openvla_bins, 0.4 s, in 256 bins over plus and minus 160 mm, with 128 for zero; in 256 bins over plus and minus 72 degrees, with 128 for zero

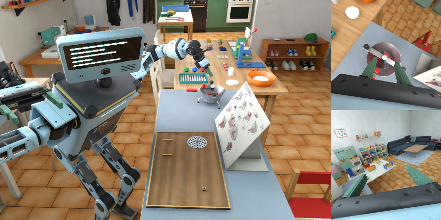R -343 3 657, 75 45 -47, -64 33 -70, 110. L 279 -236 1555, 54 64 54, 24 50 -83, 48. Base. Camera 823, -3 -86 -51

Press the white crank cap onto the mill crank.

128 128 128 128 128 128 255 124 119 122 128 128 128 118 128 128 128
